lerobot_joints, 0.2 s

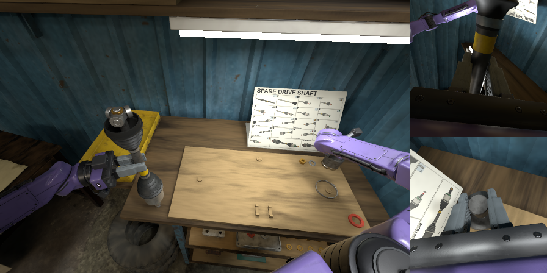R joints 94 94 58 85 -122 -77 -52, 366 -775 105, 1 -77 -64, -100 -1 0, 30. L joints 83 47 80 94 23 -61 -94, 492 9 290, -16 -99 1, 99 -16 0, 25. Torso joints 835. Base. Head -23 45. Camera 126 -32 714, 65 -28 -71, -40 -92 0
{"right_j1.pos": 94.1, "right_j2.pos": 94.0, "right_j3.pos": 57.8, "right_j4.pos": 84.8, "right_j5.pos": -122.4, "right_j6.pos": -76.5, "right_j7.pos": -51.8, "right_grip.pos": 31, "left_j1.pos": 82.7, "left_j2.pos": 46.6, "left_j3.pos": 79.9, "left_j4.pos": 93.9, "left_j5.pos": 23.1, "left_j6.pos": -61.2, "left_j7.pos": -93.6, "left_grip.pos": 26, "t1.pos": 835.5, "forward.pos": 0.0, "left.pos": 0.0, "turn_left.pos": 0.0, "pan.pos": -23.4, "tilt.pos": 45.0}

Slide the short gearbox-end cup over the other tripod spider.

{"right_j1.pos": 94.8, "right_j2.pos": 95.0, "right_j3.pos": 58.6, "right_j4.pos": 85.9, "right_j5.pos": -122.2, "right_j6.pos": -77.9, "right_j7.pos": -52.3, "right_grip.pos": 21, "left_j1.pos": 82.6, "left_j2.pos": 47.0, "left_j3.pos": 80.0, "left_j4.pos": 94.3, "left_j5.pos": 23.3, "left_j6.pos": -61.2, "left_j7.pos": -93.7, "left_grip.pos": 15, "t1.pos": 835.7, "forward.pos": 0.0, "left.pos": 0.0, "turn_left.pos": 0.0, "pan.pos": -23.3, "tilt.pos": 45.0}
